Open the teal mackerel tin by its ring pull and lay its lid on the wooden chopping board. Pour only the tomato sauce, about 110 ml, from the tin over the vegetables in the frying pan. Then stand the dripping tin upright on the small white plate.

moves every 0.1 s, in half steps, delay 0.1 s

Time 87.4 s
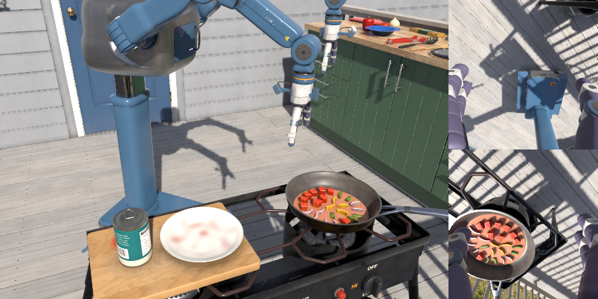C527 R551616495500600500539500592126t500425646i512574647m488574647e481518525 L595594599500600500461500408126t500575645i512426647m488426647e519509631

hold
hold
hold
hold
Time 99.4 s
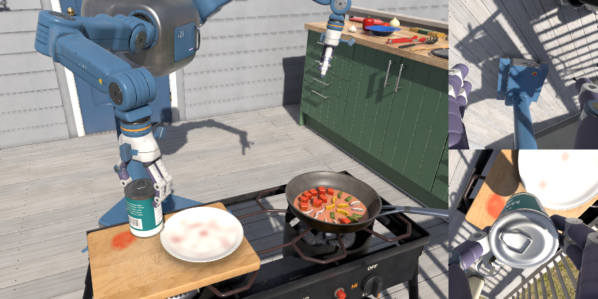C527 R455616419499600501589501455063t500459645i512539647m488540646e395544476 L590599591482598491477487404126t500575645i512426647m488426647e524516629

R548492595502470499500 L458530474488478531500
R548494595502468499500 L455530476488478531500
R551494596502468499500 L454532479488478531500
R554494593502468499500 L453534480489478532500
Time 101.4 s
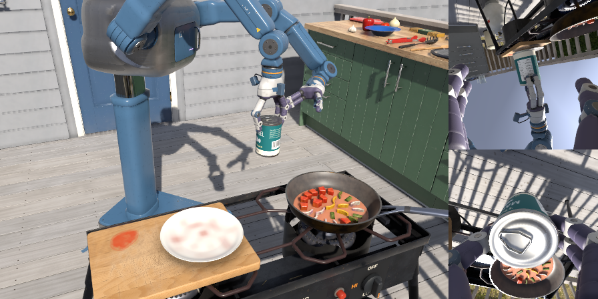C527 R533615509499600498573502568063t500459645i512539647m488540646e471502534 L562623553449531420577475441126t500575645i512426647m488426647e534547625

R565494580503470498500 L468518470487478524500
R552496567502476496500 L467518469488478526500
R535496547502484496500 L467518469488480526500
R517496527503490498500 L467518469487480524500
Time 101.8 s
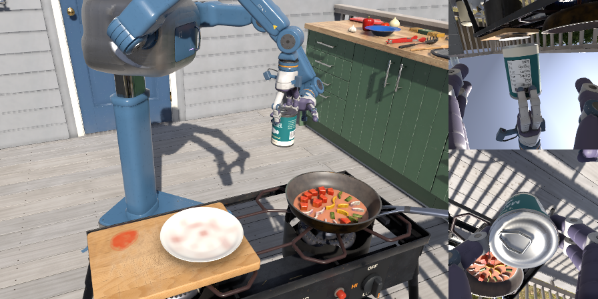C527 R545615524499600499558501581063t500459645i512539647m488540646e479507548 L557628545458514410589487457126t500575645i512426647m488426647e533553621

L468518470488480523500
L478512478491486517500
L483508487495490510500
L488502496497494507500
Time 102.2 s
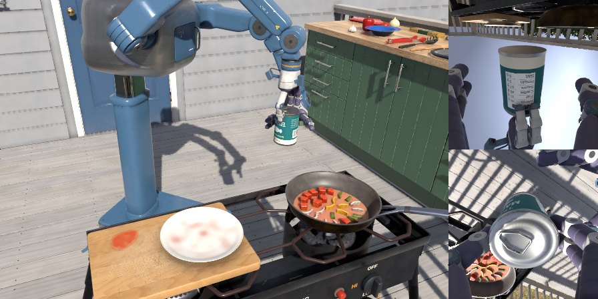C527 R547615525500600500556500583063t500459645i512539647m488540646e480509549 L553631539468502405595497468126t500575645i512426647m488426647e530560617

hold
R496496505499500498500
hold
R496494505
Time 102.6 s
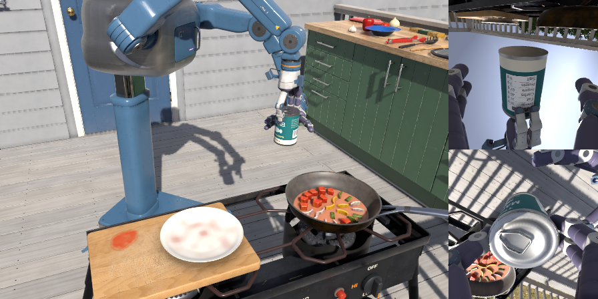C527 R547616525500600500556500583063t500459645i512539647m488540646e480509550 L552632538471500404596500471126t500575645i512426647m488426647e530561616

hold
hold
R498494504 L492494502
hold
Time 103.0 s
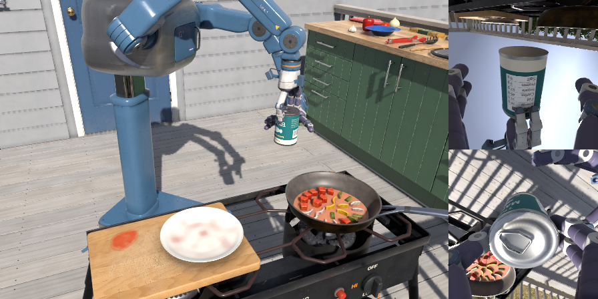C527 R547615525500600500556500583063t500459645i512539647m488540646e480509550 L552632538470500404596500470126t500575645i512426647m488426647e530561616

L492494502
hold
hold
hold
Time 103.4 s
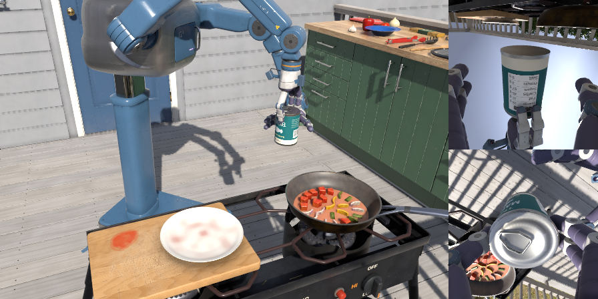C527 R548615525500600500556500583063t500459645i512539647m488540646e480509550 L552631539470500404596500470126t500575645i512426647m488426647e530560616

hold
hold
hold
hold
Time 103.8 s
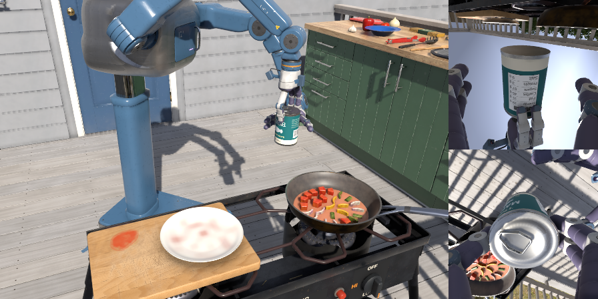C527 R548615525500600500556500583063t500459645i512539647m488540646e480509550 L552631539470500404596500470126t500575645i512426647m488426647e530560616

hold
hold
hold
hold
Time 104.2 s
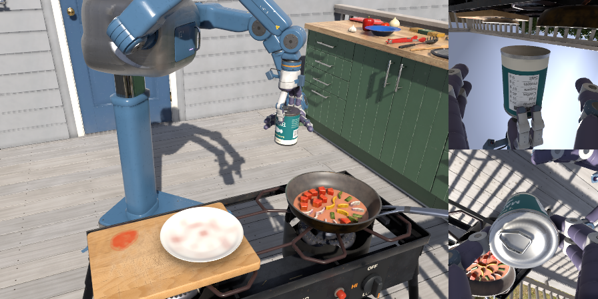C527 R548615525500600500556500583063t500459645i512539647m488540646e480509550 L552631539470500404596500470126t500575645i512426647m488426647e530560616

hold
hold
L490496487
L484496470
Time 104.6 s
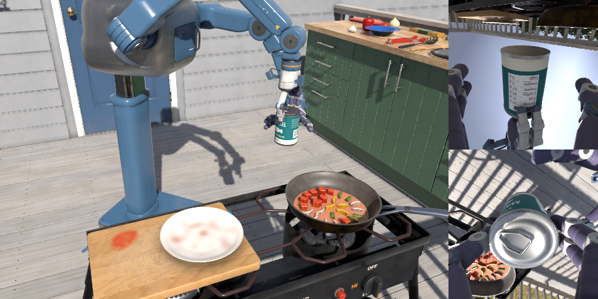C527 R548615525500600500556500583063t500459645i512539647m488540646e480509550 L552631538470500404596500470126t500575645i512426647m488426647e530560616

R495494503 L479496454
L475498443
L473498437
L473496439t500495500i500506500m500506500
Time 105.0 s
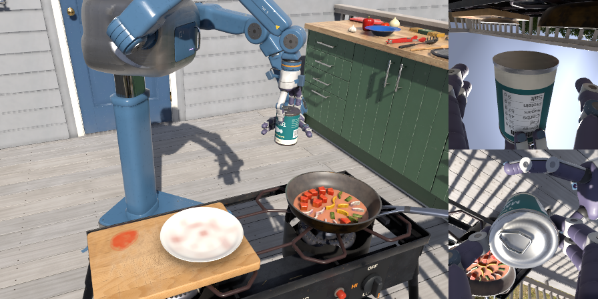C527 R548615525500600500556500583063t500459645i512539647m488540646e480509550 L549632529470500405595500470126t500575645i512426647m488426647e526562611

L475494452t500488500i500512500m500512500
L480496467t500488500i500512500m500512500
L485496479t500490500i500511500m500511500
L486494485t500493500i500509500m500509500
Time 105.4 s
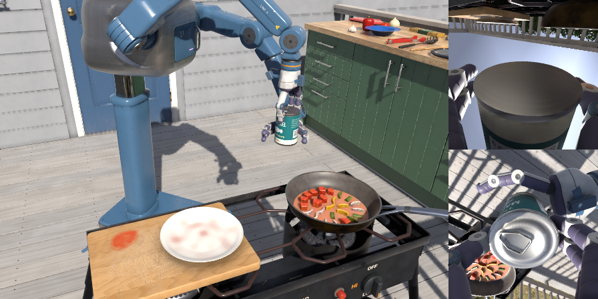C527 R547615525500600500556500583063t500459645i512539647m488540646e480509550 L545632516470500405595500470109t500564646i512438647m488438647e522565605

R496494505 L490494495t500494500i500504500m500504500
Lt500495500i500504500m500504500
Lt500497501i500506500m500506500
Lt500501500i500504500m500504500
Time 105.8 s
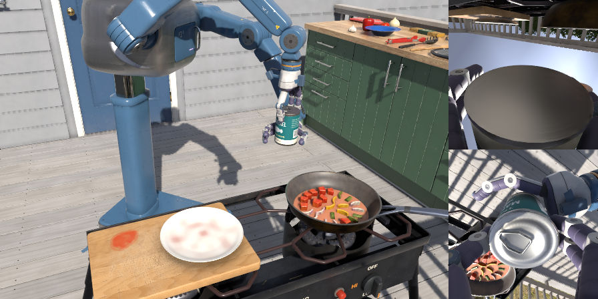C527 R548615525500600500556500583063t500459645i512539647m488540646e480509550 L544632515470500404596500470095t500557646i512444647m488444647e521566604

Lt500499500i500504500m500504500
Lt500497499i500504500m500504500
Lt500496499i500504500m500504500
Lt500496500i500504500m500504500
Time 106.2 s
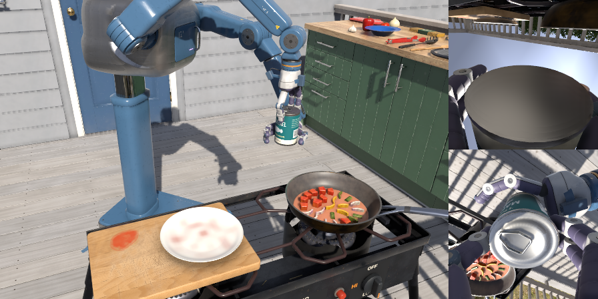C527 R548615525500600500556500583063t500459645i512539647m488540646e480509550 L544632515471500404596500471088t500555646i512449647m488449647e521566604

Lt500496500i500504500m500504500
Lt500496500i500505500m500505500
Lt500496500
Lt500496500i500505500m500505500
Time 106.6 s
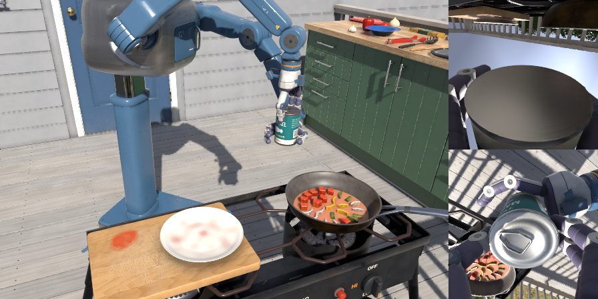C527 R548615525500600500556500583063t500459645i512539647m488540646e480509550 L544632515471500404596500471079t500550646i512454647m488454647e521566604

Lt500496500i500505500m500505500
Li500505500m500505500
Lt500497500i500505500m500505500
Lt500497500i500505500m500505500
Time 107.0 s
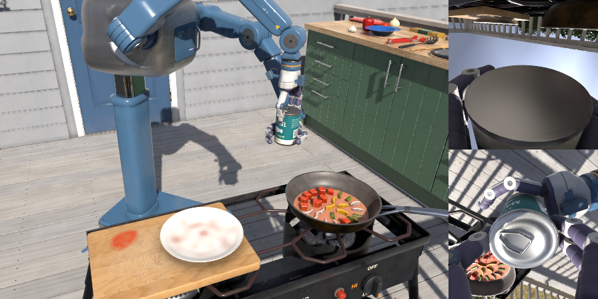C527 R548615525500600500556500583063t500459645i512539647m488540646e480509550 L544632515471500404596500471070t500546646i512459647m488459647e521566604

Lt500496500i500505500m500505500
Lt500496500i500505500m500505500
Lt500495500i500505500m500505500
Lt500495500i500505500m500505500
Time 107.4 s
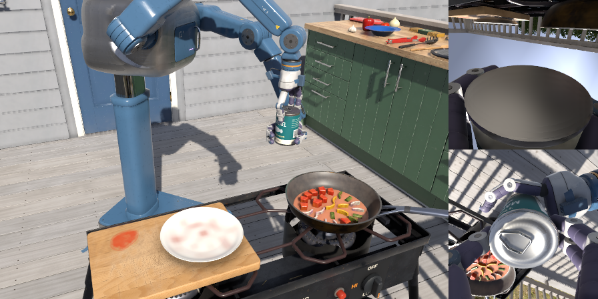C527 R548615525500600500556500583063t500459645i512539647m488540646e480509550 L544632515471500404596500471061t500542646i512465647m488465647e521566604

Lt500495500i500505500m500505500
Lt500495500i500505500m500505500
Lt500495500i500506500m500506500
Lt500501500i500506500m500506500
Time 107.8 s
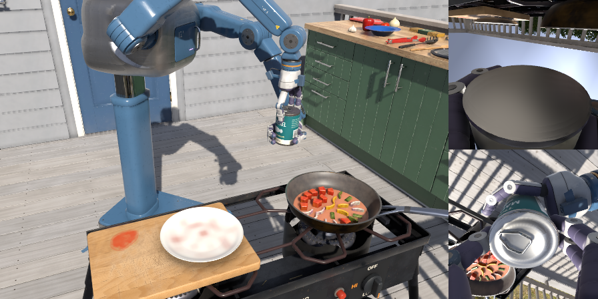C527 R548615525500600500556500583063t500459645i512539647m488540646e480509550 L545632515471500404596500471050t500537646i512470647m488470647e521566604

Lt500502500i500506500m500506500
Li500506500m500506500
Li500501500m500506500
Lm500506500
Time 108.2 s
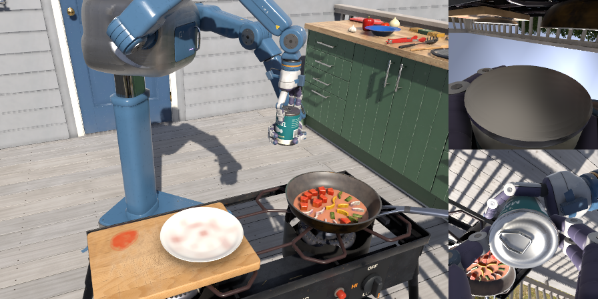C527 R548615525500600500556500583063t500459645i512539647m488540646e480509550 L544632515471500404596500471044t500538646i512477647m488477647e521566604

Lt500497499i500502499m500502499
Lt500483496i500513496m500509496
Lt500471491i500522492m500518492
Lt500467488i500525490m500523490
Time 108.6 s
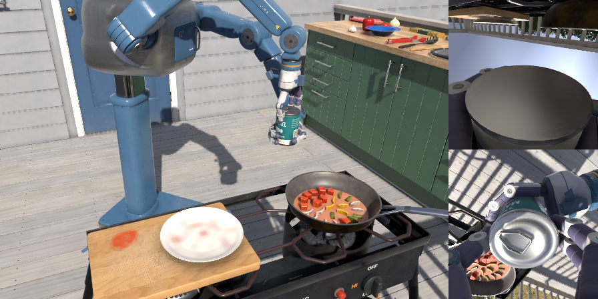C527 R548615525500600500556500583063t500459645i512539647m488540646e480509550 L544632515471500404596500471031t500530644i512482645m488483645e521566604

Lt500476492i500518493
Lt500475491i500517495m500517495
Li500515496m500515496
hold
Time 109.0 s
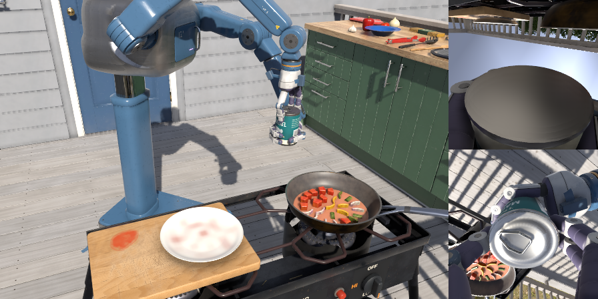C527 R548615525500600500556500583063t500459645i512539647m488540646e480509550 L544632515471500404596500471017t500525642i512490642m488491642e521566604

hold
hold
hold
hold
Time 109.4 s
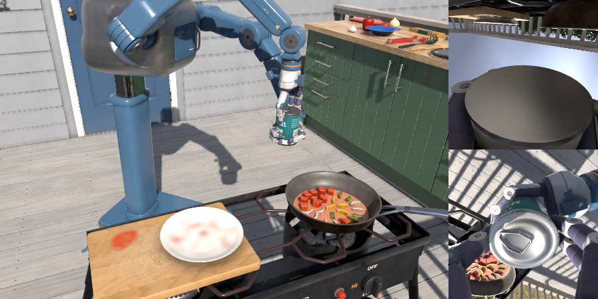C527 R548615525500600500556500583063t500459645i512539647m488540646e480509550 L544632515471500404596500471018t500525642i512490642m488490642e521566604

hold
hold
hold
hold
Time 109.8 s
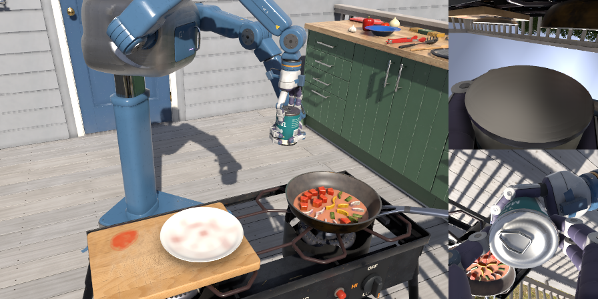C527 R548615525500600500556500583063t500459645i512539647m488540646e480509550 L544632515471500404596500471018t500525642i512490642m488490642e521566604

hold
hold
R496496505t500531492i500475495m500475495
Rt500527495i500479497m500478497
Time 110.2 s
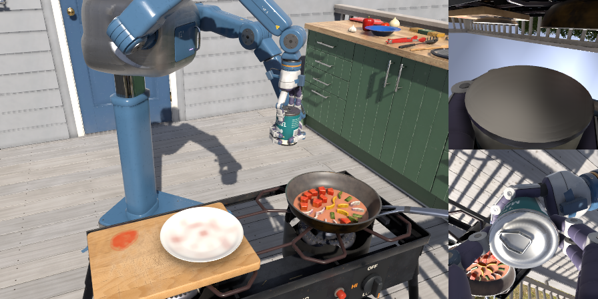C527 R548615525500600500556500583063t500459645i512539647m488540646e480509550 L544632515471500404596500471018t500525642i512490642m488490642e521566604

Rt500511502i500492502m500492502
Rt500491505i500514504m500509504
Rt500471501i500526501m500527501
Rt500470499i500532498m500531498
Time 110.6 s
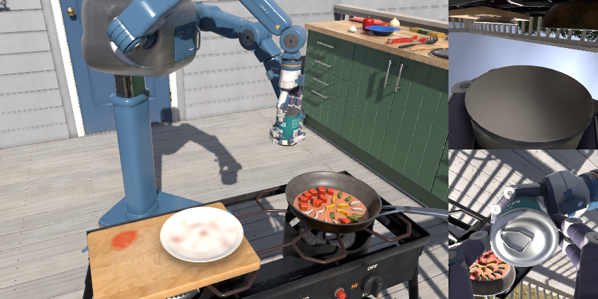C527 R548615525500600500556500583071t500455649i512544650m488545650e480509550 L544633515470500404596500471018t500525642i512490642m488490642e521567604

hold
Rt500490498i500513497m500512497
Rt500495498
Rt500495498
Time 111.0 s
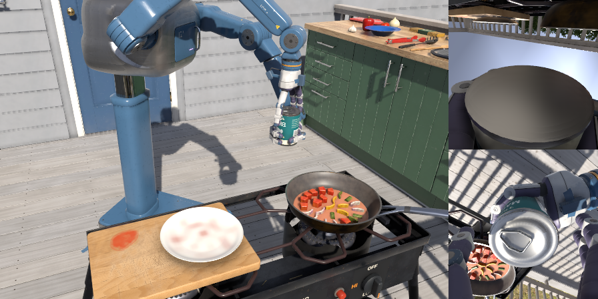C527 R548615525500600500556500583126t500428647i512572647m488573647e480509550 L544632515471499404596500471018t500525642i512490642m488490642e521567604

hold
Rt500499500i500501500 L492492502
hold
hold
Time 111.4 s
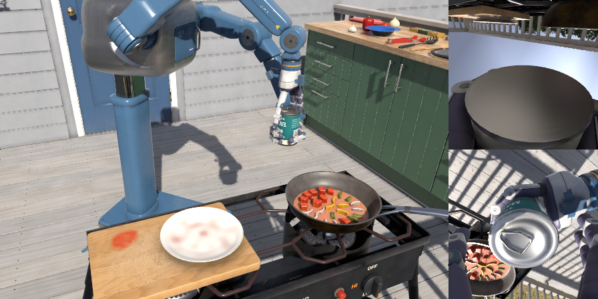C527 R548615525500600500556500583126t500424645i512574647m488573647e480509550 L545632515471499404596500471018t500525642i512490642m488490642e521567604

hold
hold
hold
R495478503500502500500t500505500i500495500m500495500
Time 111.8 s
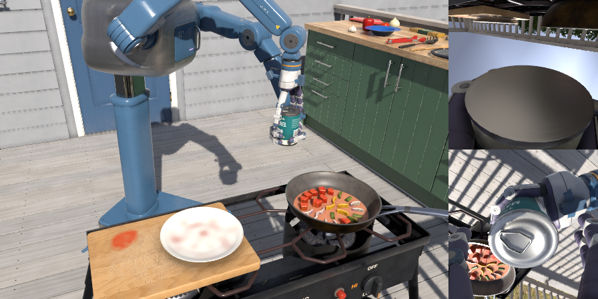C527 R548615525500600500556500583126t500425646i512574647m488573647e480509550 L545632515471499404596500471018t500525642i512490642m488490642e521567604

R493458504500508500500t500511500i500489500m500489500
R493440504500516500500t500511500i500489500m500489500
R494434506500524500500t500510499i500490499m500489499
R495456503502530499500t500507499i500490499m500489499
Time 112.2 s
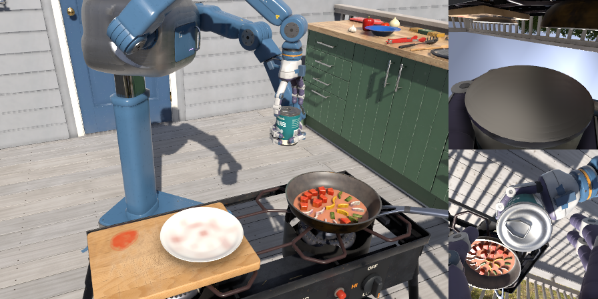C527 R548606525500600499564500577110t500436646i512563647m488563647e477505551 L545632515471499404596500471018t500525642i512490642m488490642e521567604

R495484503502534499500t500506500i500489500m500489500 Lm500514496
R495494503500538500500t500506500i500488500m500488500
R495498503500536500500t500506500i500488499m500487497
R493498504500536500500t500507500i500488496m500488494
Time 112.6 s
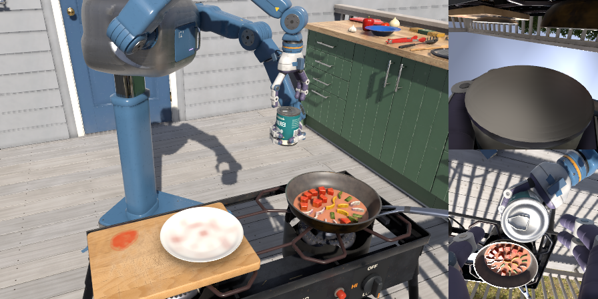C527 R547602525500600499582500557089t500443646i512551647m488550647e475503551 L545632515471499404596500471018t500525642i512490642m488490643e521567604

R493498504500536500500t500508500i500488490m500487488
R493496504500536500500t500509500i500487485m500488487 L490492503
R495498503502536499500t500509497i500489488m500489490
R495498503502536499500t500509493i500490493m500491495
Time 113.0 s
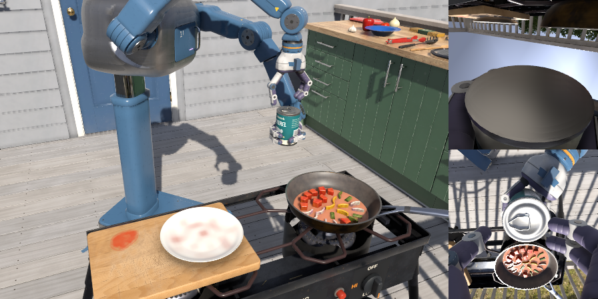C527 R547602525500600499595500533063t500452646i512534635m488533634e475503551 L544632515471499404596500471018t500525642i512490642m488490643e521567604

R495498503500536500500t500509489i500497497m500498498
R496496505500536500500t500512486i500496499m500497499
R494496506500536500500t500511490
R493498504500536500500t500509494
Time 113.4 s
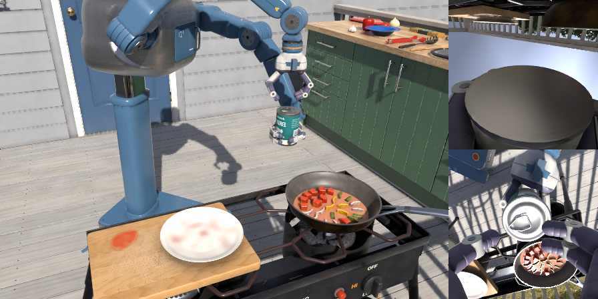C527 R547602525500600500600500505044t500466633i512528630m488527631e475503551 L544632515471499404596500471018t500525642i512490642m488490643e521567604

R495498503500536500500t500500503i500498499m500497499
R495498503502536499500t500503502i500492497m500492497
R495496503502536499500t500502499i500499500m500500501
R495496503500536500500i500501501m500502501
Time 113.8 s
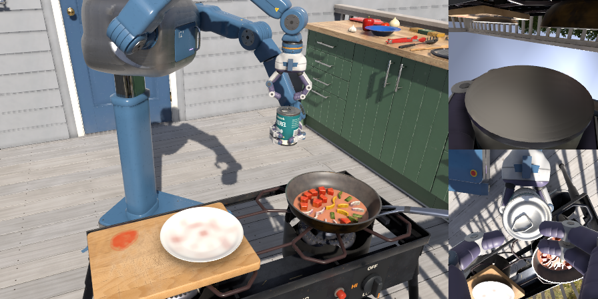C527 R547602525500600500597500476035t500471632i512523629m488523629e475503551 L544632515471499404596500471018t500525642i512490642m488490643e521567604

R493496504499536498500 Lm500516495
R493498504499536498500
R495498503500536500500
R495498503500536500500
